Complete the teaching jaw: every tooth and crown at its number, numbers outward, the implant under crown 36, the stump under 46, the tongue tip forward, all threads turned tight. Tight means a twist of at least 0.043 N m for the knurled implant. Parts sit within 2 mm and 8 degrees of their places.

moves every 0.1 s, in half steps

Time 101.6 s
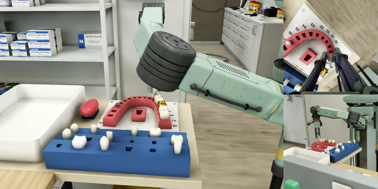C523 R509582463500600500579500562021e511535374

hold
hold
R500512500
R500524502
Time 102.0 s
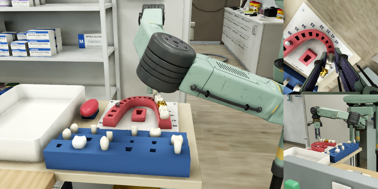C523 R509584463500600500579500562021e511536374

R500528502500502500500
R500526502
R500520500
R500512500
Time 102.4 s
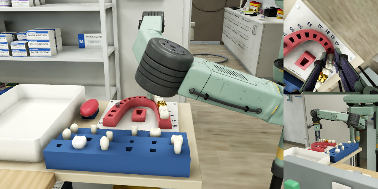C523 R509589464500600500579500561021e510538374

hold
hold
R500504500500500500510
R500504500500500500509
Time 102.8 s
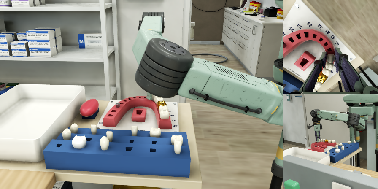C523 R509589464500600500579500561024e510538374

hold
hold
R500498500
hold
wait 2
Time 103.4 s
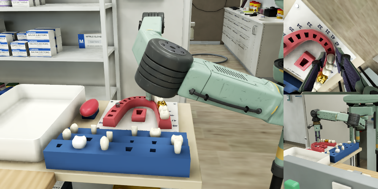C523 R509589464500600500579500561030e510538374

R500478500
R500454496500498500495
R502434482500492500500
R504428464500488500500
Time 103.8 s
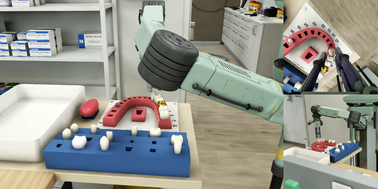C523 R509579461500600500577500564025e512534373

R508442434500482500500
R509466408500476500500
R510484396498476500500e537504406
R513490393498476500500
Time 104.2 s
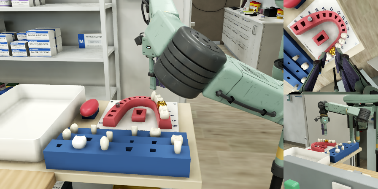C523 R512571441499600501565500576025e519531356

R513496393498476498500
R512498395498476498500
R510500394498474498500
R513502393498476498500
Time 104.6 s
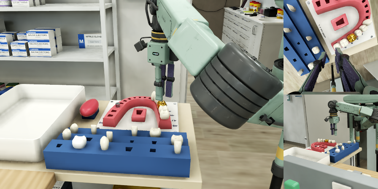C523 R514571418500600501550500587025e532534336

R513506391498476500500
R513508393498474500500e587516424
R511508392498474498500e603504429
R512510397500476498500e604508440
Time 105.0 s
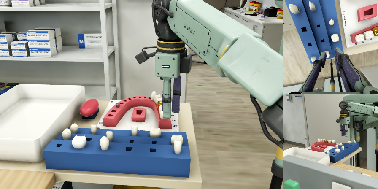C523 R516572397500600500535500594025e551538318

R511516407498476500500e604498454
R508520418498476500500e591498466
R507524438498476500500
R504526462500478500500
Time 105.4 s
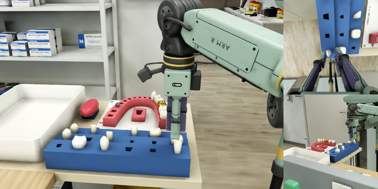C523 R519577379500600501515500599025e570539310

R502516484498486500500
R500504496
hold
R500500500500500500500
R500502500
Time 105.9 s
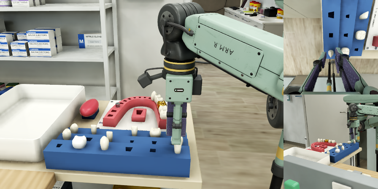C523 R519578378500600500511500599025e573540309

R498512500
R498524502
R498530502
R500528500
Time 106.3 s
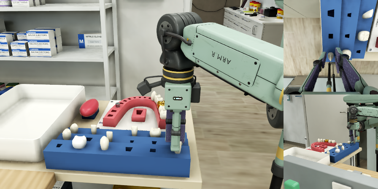C523 R518583378500600500511500599025e572542309

R500518500
R500510500
R500506500
hold
